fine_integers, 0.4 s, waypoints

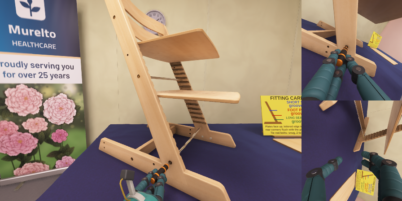R 484 -388 222, 83 25 -49, 47 15 87, 46, tips 0 -32 145, 12 31 147, -12 32 146. L 516 1 104, 89 -46 -7, -40 -83 39, 0, tips 0 -10 149, 12 -36 158, -12 -12 156. Base. Head 5 7. Camera 199 9 363, 99 9 -13, 9 -100 0
48407,-38821,22216,13561,18480,10682,4619,0,-3188,14541,1151,3127,14670,-1151,3156,14626,51616,143,10400,19542,-739,16486,0,0,-999,14883,1152,-3647,15760,-1151,-1204,15633,0,0,0,935,1266

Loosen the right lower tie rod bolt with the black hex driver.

48504,-38835,22146,13572,18488,10680,4625,0,-3155,14548,1152,3111,14673,-1152,3133,14625,52193,182,10583,19258,352,15909,0,0,-5430,10921,1151,2790,13762,-1151,752,15036,11,-11,-4,921,1267
